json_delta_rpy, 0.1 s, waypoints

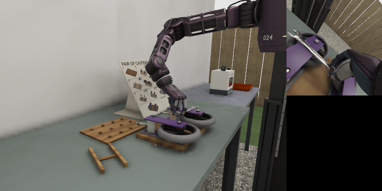R 407 -162 82, 0 0 -100, -47 88 0, 12, tips 13 26 104, 20 51 105, 5 51 105, -9 36 47, -18 35 42. Base. Camera 836 448 307, -41 -89 -21, -91 42 1

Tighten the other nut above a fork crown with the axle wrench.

{"arm": {"position": {"x": -2.8, "y": -1.6, "z": -0.8}, "rotation": {"roll": 0.0, "pitch": 0.1, "yaw": 0.0}, "grip": 0.01, "thumb": {"thumb_x": 0.6, "thumb_y": 14.8, "thumb_z": -4.2}, "index": {"index_x": -2.2, "index_y": -8.2, "index_z": -3.0}, "middle": {"middle_x": 0.0, "middle_y": -6.2, "middle_z": -2.4}, "ring": {"ring_x": -0.2, "ring_y": 0.2, "ring_z": -0.1}, "little": {"little_x": 0.3, "little_y": 0.0, "little_z": 0.0}}, "base": {"forward": -0.1, "left": 0.0, "turn_left": 0.0}}
